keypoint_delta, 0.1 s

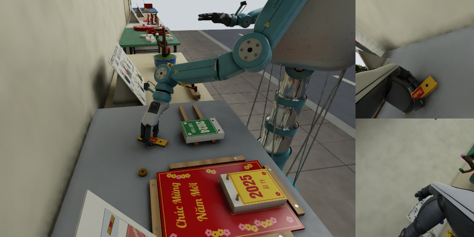R 165 119 1139, -60 -3 -80, -80 -1 60, 96, tips 15 -12 123, 21 106 124, 4 106 125. L -89 445 564, 0 100 0, 37 0 93, 26, tips 15 -27 124, 23 -68 125, 6 -68 125. Base. Camera 459, 0 54 84, 100 0 0

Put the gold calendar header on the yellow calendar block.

R500500500 L500500500494500486505500514t501490498i500506499m500506498
